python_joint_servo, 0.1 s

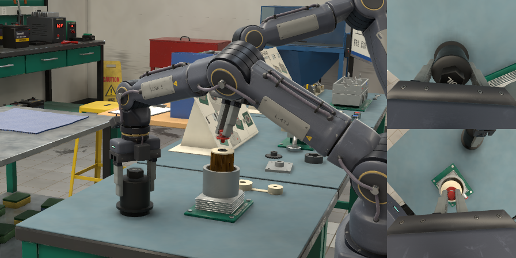R joints -15 33 20 88 -21 58 155, 483 17 196, 12 28 -95, 91 -42 -1, 15. L joints -5 61 6 50 -26 74 167, 645 151 60, 0 0 -100, -49 -87 1, 71. Torso joints 497. Camera -163 1373 514, 46 -86 -21, -88 -48 3
right.servo_j([-0.258, 0.569, 0.352, 1.535, -0.359, 1.018, 2.713])
right.gripper.move(0.015)
left.servo_j([-0.082, 1.063, 0.105, 0.868, -0.452, 1.293, 2.914])
left.gripper.move(0.071)
torso.move(0.497)

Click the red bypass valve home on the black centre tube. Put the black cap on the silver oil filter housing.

right.servo_j([-0.259, 0.576, 0.347, 1.550, -0.365, 0.989, 2.716])
right.gripper.move(0.000)
left.servo_j([-0.082, 1.063, 0.105, 0.868, -0.452, 1.294, 2.914])
left.gripper.move(0.066)
